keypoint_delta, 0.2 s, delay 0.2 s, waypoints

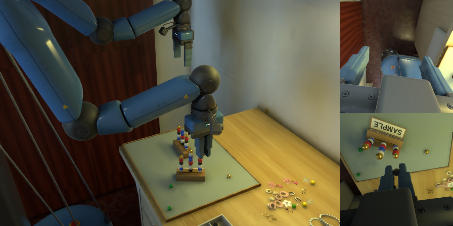R 78 571 736, 0 100 0, 91 0 41, 12. L 37 498 1265, 0 100 0, 37 0 -93, 94. Base. Camera 695, -1 51 86, 100 3 0

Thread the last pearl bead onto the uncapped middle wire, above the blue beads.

R460480629504500504496500500 L500500500 B500500500
